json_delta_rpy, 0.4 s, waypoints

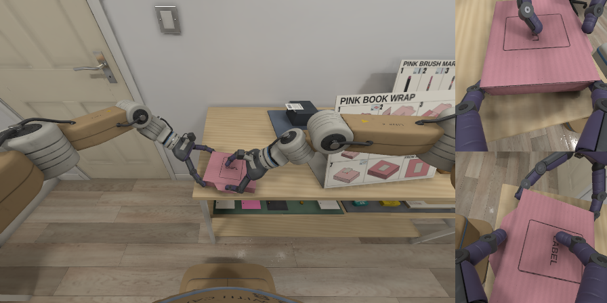R 408 -2 48, 15 69 -71, 98 1 21, 66, tips 0 -41 142, 0 41 143. L 472 65 20, -15 -76 -63, -98 20 0, 126, tips 0 83 141, 0 -66 148. Base. Head 0 46. Camera 114 0 468, 69 0 -72, 0 -100 0

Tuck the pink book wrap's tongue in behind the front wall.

{"right": {"position": {"x": 1.1, "y": -0.5, "z": -4.3}, "rotation": {"roll": 0.0, "pitch": -2.5, "yaw": 0.1}, "grip": 0.50, "thumb": {"thumb_x": 0.0, "thumb_y": 2.9, "thumb_z": -1.0}, "index": {"index_x": 0.0, "index_y": -0.5, "index_z": 0.0}}, "left": {"position": {"x": -1.3, "y": -0.8, "z": -1.0}, "rotation": {"roll": 1.0, "pitch": 0.0, "yaw": -0.3}, "grip": 0.94, "thumb": {"thumb_x": 0.0, "thumb_y": -7.9, "thumb_z": 3.5}, "index": {"index_x": 0.0, "index_y": 22.1, "index_z": 3.8}}, "base": {"forward": 0.1, "left": -0.1, "turn_left": 0.0}, "head": {"pan": 0.2, "tilt": 0.0}}
